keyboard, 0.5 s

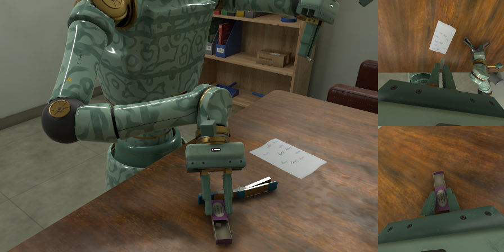R 59 424 496, 6 71 -70, -100 1 -8, 26. L 269 199 775, -22 96 -16, -63 -27 -73, 9. Camera 445, 0 45 89, 100 -1 0

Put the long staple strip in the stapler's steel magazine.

R> r4 z20 L> x2
